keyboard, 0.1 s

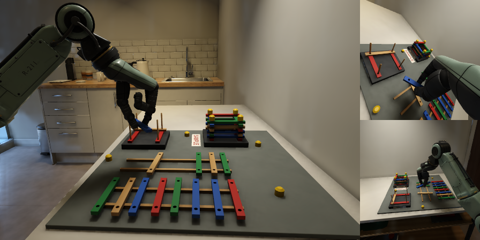R -109 157 563, 1 100 -1, 91 0 42, 0, tips 19 42 148, 21 70 150, 9 53 76, -14 51 68. Base. Camera 284, 0 26 96, 100 2 0

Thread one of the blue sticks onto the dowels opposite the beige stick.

> a2 r5 w10 q7 x1
